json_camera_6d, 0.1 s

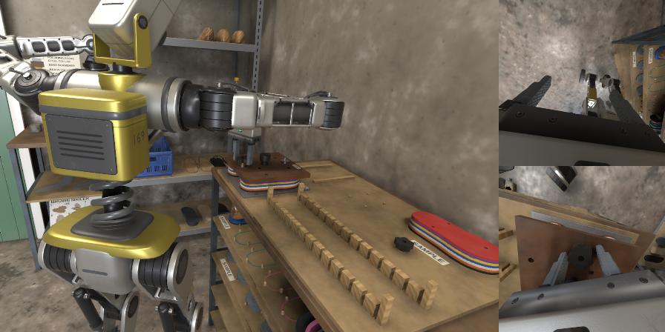R -23 -25 1037, -7 94 35, -76 -27 59, 53. L -521 -198 1024, -6 94 35, 99 11 -11, 110. Base. Camera 439, 7 -94 -35
{"right": {"position": [-0.023, -0.025, 1.037], "rotation": [-0.649, 0.222, -0.727, -0.757, -0.274, 0.593], "gripper": 0.053}, "left": {"position": [-0.521, -0.198, 1.024], "rotation": [0.145, -0.335, 0.931, 0.987, 0.110, -0.114], "gripper": 0.110}, "base": [0.000, 0.000, 0.000]}

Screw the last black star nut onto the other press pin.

{"right": {"position": [-0.021, -0.034, 1.033], "rotation": [-0.647, 0.223, -0.729, -0.760, -0.273, 0.590], "gripper": 0.053}, "left": {"position": [-0.521, -0.198, 1.024], "rotation": [0.145, -0.335, 0.931, 0.987, 0.110, -0.114], "gripper": 0.110}, "base": [0.000, 0.000, 0.000]}
